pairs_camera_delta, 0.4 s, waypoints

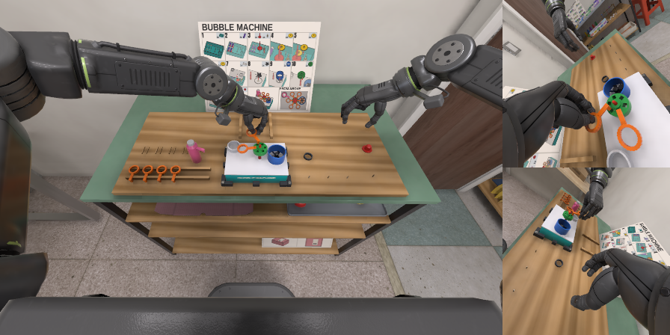R 288 -125 533, -1 58 82, -93 -30 21, 46, tips 13 10 104, 20 69 105, 5 69 106, -8 34 56, -18 34 49. L 12 -105 552, 4 53 85, -95 29 -14, 0, tips 12 -34 105, 20 -45 106, 6 -45 106, -8 -35 50, -18 -34 45. Base. Head 0 54. Camera 523, 0 -58 -82

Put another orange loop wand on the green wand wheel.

R: position x=-1 y=+0 z=+0 grip=+1 thumb thumb_x=-1 thumb_y=+0 thumb_z=+0 index index_x=+0 index_y=-1 index_z=+0 middle middle_x=+1 middle_y=-1 middle_z=+0 ring ring_x=+0 ring_y=+0 ring_z=+0 little little_x=+0 little_y=+0 little_z=+0 | L: position x=-2 y=+2 z=+4 rotation rx=-2.1 ry=+3.1 rz=-0.3 thumb thumb_x=+1 thumb_y=-7 thumb_z=-2 index index_x=-1 index_y=+3 index_z=-1 middle middle_x=-1 middle_y=+4 middle_z=-2 ring ring_x=+0 ring_y=+1 ring_z=+0 little little_x=+0 little_y=+0 little_z=+0 | base forward=+0 left=+0 turn_left=+0.1
